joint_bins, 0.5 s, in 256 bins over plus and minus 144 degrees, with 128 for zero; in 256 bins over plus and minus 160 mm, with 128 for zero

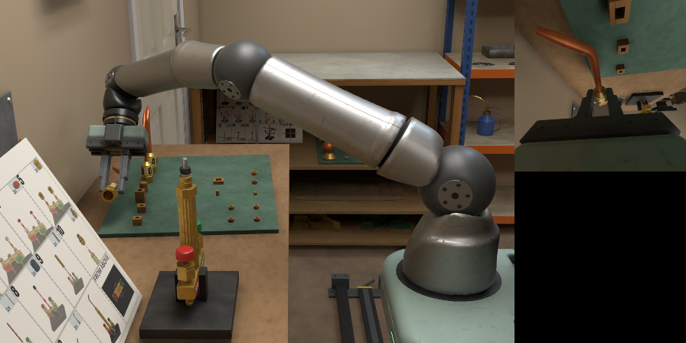R joints 14 61 -38 55 63 103 43, 637 -199 80, 1 66 -75, -100 0 -2, 23. Torso joints 477. Base. Camera 291 985 549, 5 -94 -35, -100 -5 -2

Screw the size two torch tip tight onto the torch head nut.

106 107 118 155 117 112 124 0 128 128 128 128
